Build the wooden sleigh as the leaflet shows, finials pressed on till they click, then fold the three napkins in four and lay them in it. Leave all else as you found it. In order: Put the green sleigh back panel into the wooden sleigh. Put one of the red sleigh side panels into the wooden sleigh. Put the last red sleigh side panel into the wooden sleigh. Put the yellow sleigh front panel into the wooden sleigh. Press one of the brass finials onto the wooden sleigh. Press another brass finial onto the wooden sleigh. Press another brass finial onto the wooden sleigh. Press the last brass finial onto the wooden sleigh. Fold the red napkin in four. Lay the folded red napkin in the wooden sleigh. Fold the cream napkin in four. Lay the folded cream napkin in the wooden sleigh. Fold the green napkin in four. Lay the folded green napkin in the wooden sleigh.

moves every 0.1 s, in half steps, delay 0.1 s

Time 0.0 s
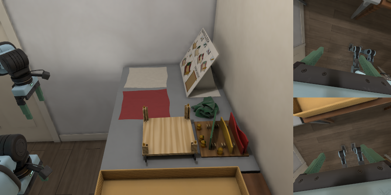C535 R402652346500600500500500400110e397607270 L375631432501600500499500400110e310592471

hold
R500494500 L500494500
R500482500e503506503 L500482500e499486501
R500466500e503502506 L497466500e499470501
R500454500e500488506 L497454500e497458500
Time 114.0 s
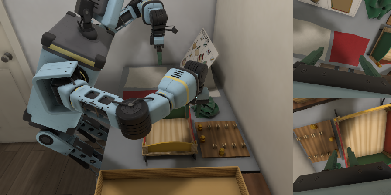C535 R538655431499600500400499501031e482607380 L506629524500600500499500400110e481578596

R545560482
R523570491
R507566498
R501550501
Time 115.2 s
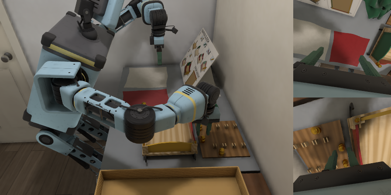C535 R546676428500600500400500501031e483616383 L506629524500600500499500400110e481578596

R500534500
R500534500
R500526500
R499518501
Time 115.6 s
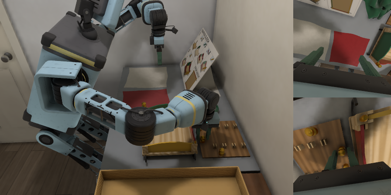C535 R546683427500600500400500501031e483619383 L506629524500600500499500400110e481578596

R500510500
hold
hold
R500498500499500499469
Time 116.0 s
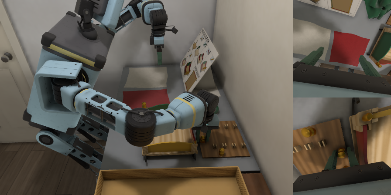C535 R546685427500600500400500501031e483620383 L506629524500600500499500400110e481578596

hold
hold
hold
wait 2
R501486501
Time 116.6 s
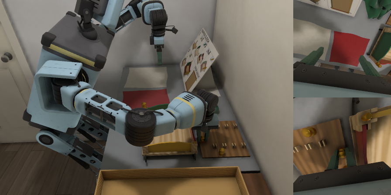C535 R546684427500600499400500501021e483620383 L506629524500600500499500400110e481578596

R501468501
R500446500
R496432499
R487422496e493460485
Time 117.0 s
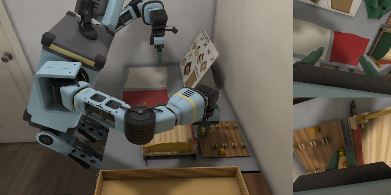C535 R546674427501600500400501501021e483615382 L506629524500600500499500400110e481578596

R476424490e487458476
R462430482
R447442477
R437454475
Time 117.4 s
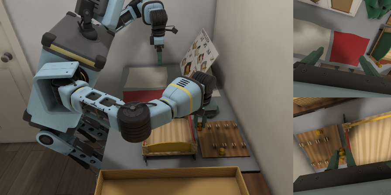C535 R538659424501600499400501501021e478608375 L506629524500600500499500400110e481579596

R428468477501500501500
R421482478
R416494480
R416498480
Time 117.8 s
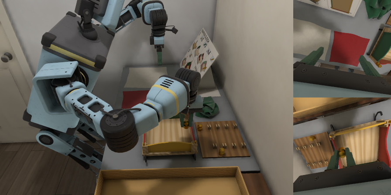C535 R522655419501600500400501501021e467607364 L506629524500600500499500400110e481579596

R416498480
R415498481
R416498483e439492463
R418498481
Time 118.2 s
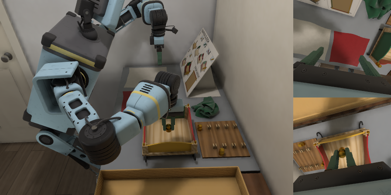C535 R504654415501600500400501501021e455607356 L506629524500600500499500400110e481578596

R418498481
R418500481
R425498483
R445504488
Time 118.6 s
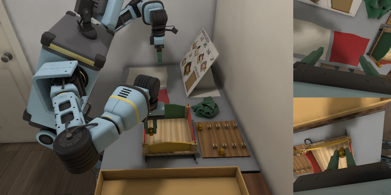C535 R487654411501600500400501501021e440606349 L506629524500600500499500400110e481578596

R466512492
R484510496
hold
R500500500
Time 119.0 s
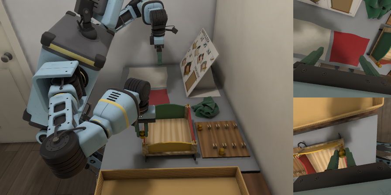C535 R482655410500600500400500501021e436607348 L506629524500600500499500400110e481578596

hold
R500502500
R501514499
R503528497
R503536497
R501534496
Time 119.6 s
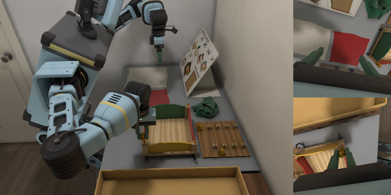C535 R482660410500600500400500501021e436608348 L506629524500600500499500400110e481578596

R500522497
hold
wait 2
R501500501
R501502501
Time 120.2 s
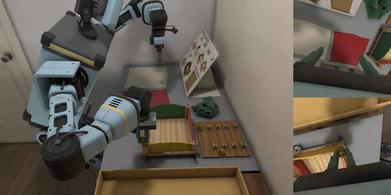C535 R482663409500600500400500501021e435609348 L506629524500600500499500400110e481578596

R501504501
R500506500
R500506500
R500506500
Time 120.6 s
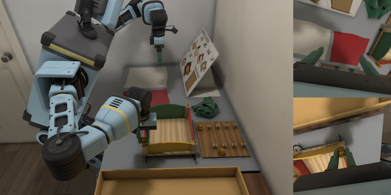C535 R483664410500600500400500501021e436609348 L506629524500600500499500400110e481578596

R500506500
R500506500
R500506500
R500506500
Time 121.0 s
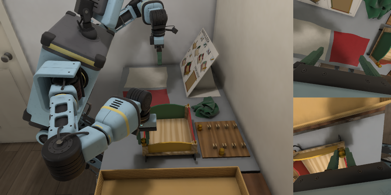C535 R482666410500600500400500501021e435609348 L506629524500600500499500400110e481578596

R500506500
R500506500
R500506500
R500500500
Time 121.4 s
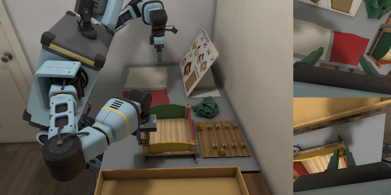C535 R483666410500600500400500501021e436610348 L506629524500600500499500400110e481578596

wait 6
R500504500
R500510500
R500514500
hold
R500516500
hold
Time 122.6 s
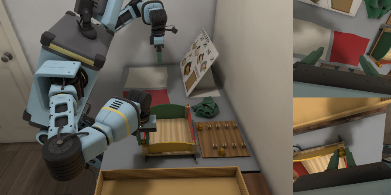C535 R482667410500600500400501501021e436610348 L506629524500600500499500400110e481578596

hold
R500516500
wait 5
R500506500
R500510500
R500508500
R500504500
R500502500
R500500500
R500498500
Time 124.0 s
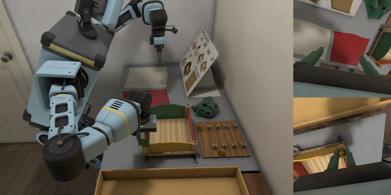C535 R482667410500600500400500501021e435610348 L506629524500600500499500400110e481578596

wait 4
R500498500500500500510
hold
hold
hold
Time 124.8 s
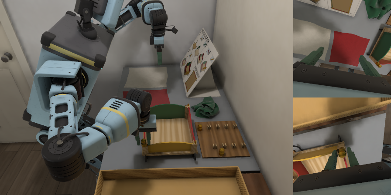C535 R482666410500600500400500501031e435610348 L506629524500600500499500400110e481578596

R500494500
R500478500
R506460500
R517444500
R540448499
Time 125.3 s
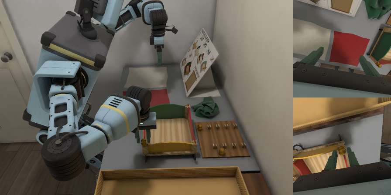C535 R483660409501600500400501501031e437608348 L506629524500600500499500400110e481578596

R566470501
R583492500
R591502499e558498523
R589506497
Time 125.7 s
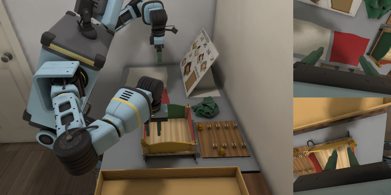C535 R498655409500600500400500501031e448608352 L506629524500600500499500400110e481578596

R589506497
R589508497
R591506499
R591506499
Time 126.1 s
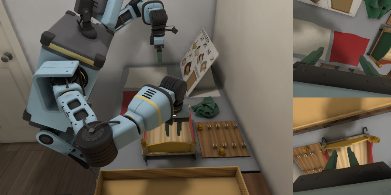C535 R515655409500600500400500501031e457608357 L506629524500600500499500400110e481578596

R589508497
R589508497e554496545
R591508499
R591506499
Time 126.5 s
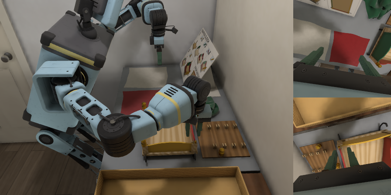C535 R536657409500600500400500501031e473609369 L506629524500600500499500400110e481578596

R589510497
R589516497
R586522497499502499500
R568536499
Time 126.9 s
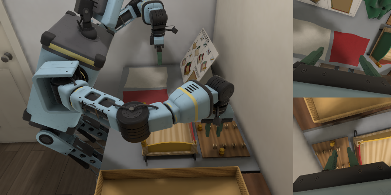C535 R555659409500600500400500501031e484609384 L506629524500600500499500400110e481578596

R537560499
R513566496
R501554496
R500532500
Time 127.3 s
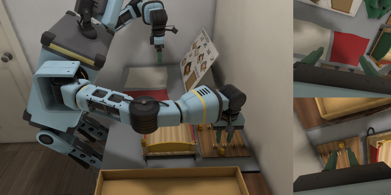C535 R562671408500600500400500502031e487615389 L506629524500600500499500400110e481578596

hold
hold
hold
hold
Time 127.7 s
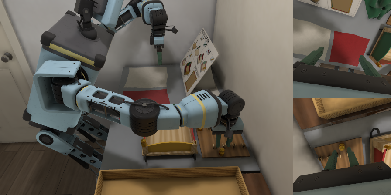C535 R562674408500600500400500502031e487615389 L506629524500600500499500400110e481578596

R501508499
R501516499501498501500
R500526500
R500530500
R500534500
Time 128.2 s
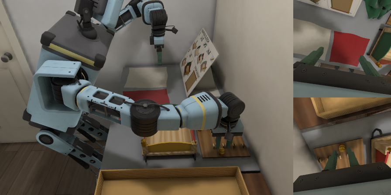C535 R562678408500600500400500501031e487618391 L506629524500600500499500400110e481578596

R500534500
R500528500
R500518500
hold
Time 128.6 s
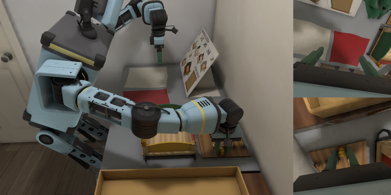C535 R563684408500600500400500501031e488620392 L506629524500600500499500400110e481578596

R500504500
hold
R500500500500500500469
hold
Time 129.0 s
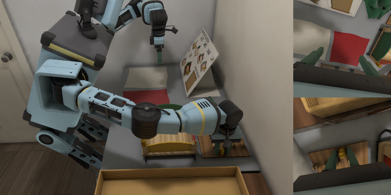C535 R563685408500600500400500501030e488621392 L506629524500600500499500400110e481578596

hold
hold
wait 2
R500486500
R500470500
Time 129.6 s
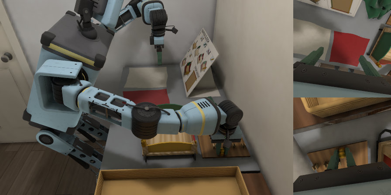C535 R562684408500600500400500501021e488620391 L506629524500600500499500400110e481578596

R500448500
R499432499
R490424502
R480424503
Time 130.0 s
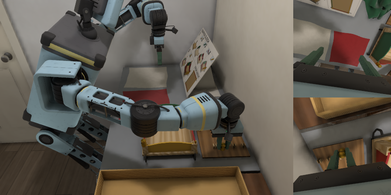C535 R562672408500600500400500501021e487614388 L506629524500600500499500400110e481578596

R462430502
R448438502
R435454501
R426468501e460484444
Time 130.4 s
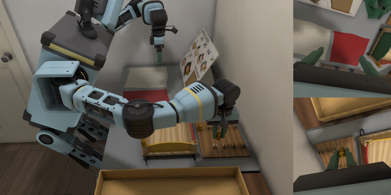C535 R553658409500600500400500501021e480609378 L506629524500600500499500400110e481578596

R424478501
R429486501
R445496502
R463508501
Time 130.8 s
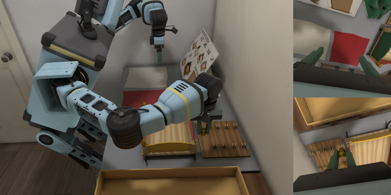C535 R538654409500600500400500501021e471608368 L506629524500600500499500400110e481578596

R480510500
hold
R500500500
hold
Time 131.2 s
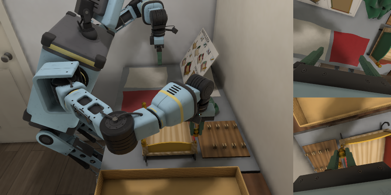C535 R534655409500600500400500501021e470608366 L506629524500600500499500400110e481578596

hold
R500504500
R500510500
R500518500
R500524500
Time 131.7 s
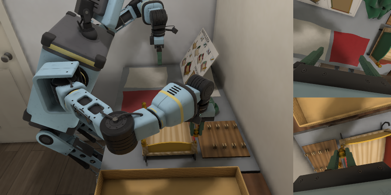C535 R534657409500600500400500501021e470609366 L506629524500600500499500400110e481578596

R500526500
R503524500
R503520500
R500514500
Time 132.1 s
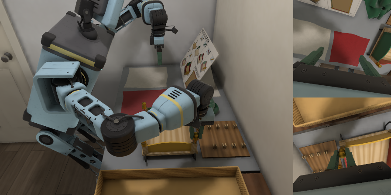C535 R535662409500600500400500501021e470611367 L506629524500600500499500400110e481578596

R500506500
hold
hold
R499500501
R499502501
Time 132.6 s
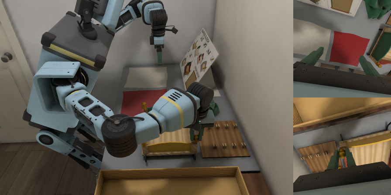C535 R535663409500600500400500501021e470612367 L506629524500600500499500400110e481578596

R500504500
R500506500
R500506500
R500506500
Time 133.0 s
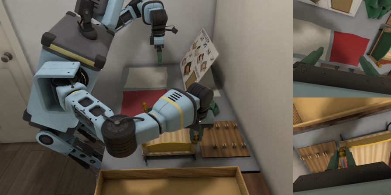C535 R534664409500600500400500501021e470612367 L506629524500600500499500400110e481578596

R500506500
R500506500
R500506500
R500506500
